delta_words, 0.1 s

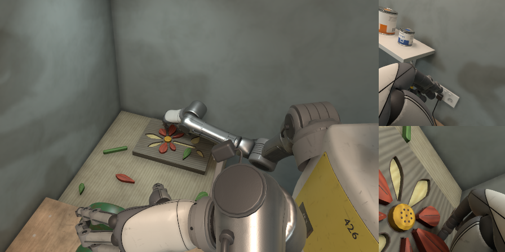R 2 994 1021, 6 93 35, -96 -5 28, 22, tips 14 23 134, 17 72 136, 7 49 68, -11 47 60. L -69 410 251, -43 60 68, 84 0 54, 104, tips 9 10 133, 25 -112 135, 6 -113 135, -11 -113 131. Camera 1039, 6 69 72, 100 -9 0

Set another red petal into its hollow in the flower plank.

R left 1 away 1 tipnear 1 open 1t500499500i500501500m500499500r500499500 L right 0 tipaway 0
